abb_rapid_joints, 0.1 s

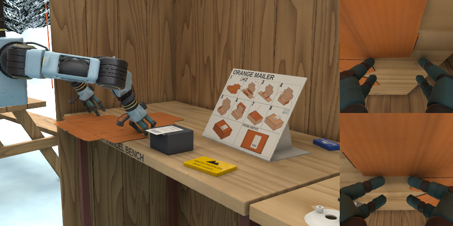R joints 82 40 -103 100 48 -61 -14, 573 -152 867, 53 -1 -85, 2 100 0, 34, tips 19 -25 110, 19 25 110, -19 25 109, -19 -25 110. L joints 74 68 -91 101 58 -50 -46, 572 334 884, 53 -1 -85, 2 100 0, 81, tips 19 49 131, 19 -48 132, -19 -48 131, -19 48 131. Torso joints 698. Base. Camera -294 -1544 1289, 56 80 -20, 82 -58 0
T_ROB_R: MoveAbsJ [82.0,40.3,-103.4,100.1,47.7,-61.3,-13.7], vmax, fine, tool0;
T_ROB_R: g_MoveTo 34.1;
T_ROB_R: Set_thumb [18.5,-25.2,109.9];
T_ROB_R: Set_index [18.6,25.1,109.9];
T_ROB_R: Set_middle [-18.6,25.0,109.3];
T_ROB_R: Set_ring [-18.6,-25.2,109.6];
T_ROB_L: MoveAbsJ [74.0,67.9,-90.9,101.1,58.4,-50.1,-46.2], vmax, fine, tool0;
T_ROB_L: g_MoveTo 81.1;
T_ROB_L: Set_thumb [19.3,48.9,130.9];
T_ROB_L: Set_index [18.6,-48.4,131.5];
T_ROB_L: Set_middle [-18.6,-48.2,131.2];
T_ROB_L: Set_ring [-18.6,48.2,131.2];
Set_torso [698.2];
Set_base [0.0,0.0,0.0];

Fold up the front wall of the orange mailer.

T_ROB_R: MoveAbsJ [82.0,40.3,-103.4,100.2,47.5,-61.5,-13.5], vmax, fine, tool0;
T_ROB_R: g_MoveTo 37.3;
T_ROB_R: Set_thumb [18.6,-25.3,110.1];
T_ROB_R: Set_index [18.6,28.7,111.6];
T_ROB_R: Set_middle [-18.6,25.4,109.2];
T_ROB_R: Set_ring [-18.6,-24.6,110.3];
T_ROB_L: MoveAbsJ [74.0,68.0,-90.9,101.0,58.9,-50.1,-46.5], vmax, fine, tool0;
T_ROB_L: g_MoveTo 80.3;
T_ROB_L: Set_thumb [19.5,48.9,131.1];
T_ROB_L: Set_index [18.6,-47.5,130.9];
T_ROB_L: Set_middle [-18.6,-48.5,131.1];
T_ROB_L: Set_ring [-18.6,48.5,131.1];
Set_base [0.0,-0.1,0.0];
